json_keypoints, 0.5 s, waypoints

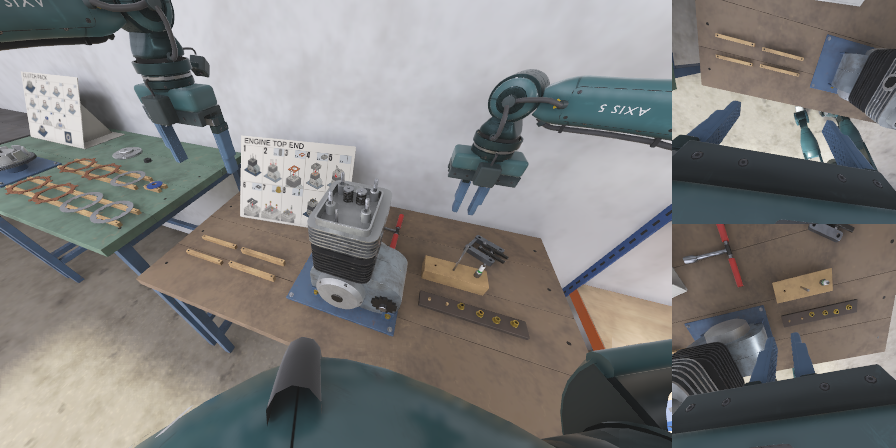R 446 -326 287, 0 -1 -100, -45 -89 1, 20. L 525 183 387, 0 0 -100, -46 -89 0, 110. Base. Head -7 43. Camera 111 -10 582, 73 -9 -68, -13 -99 0
{"right": {"points": [445.7, -324.8, 407.1, 454.7, -308.2, 287.0, 436.6, -343.7, 287.3]}, "left": {"points": [524.2, 183.1, 506.6, 494.9, 125.2, 386.5, 554.6, 240.7, 386.6]}, "base": [0.0, 0.0, 0.000], "head": [-0.127, 0.749]}

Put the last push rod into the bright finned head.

{"right": {"points": [453.7, -396.8, 300.5, 463.0, -380.6, 180.3, 444.9, -416.1, 180.7]}, "left": {"points": [524.4, 183.1, 506.0, 494.9, 125.2, 386.0, 554.7, 240.7, 386.1]}, "base": [0.0, 0.2, 0.000], "head": [-0.124, 0.749]}
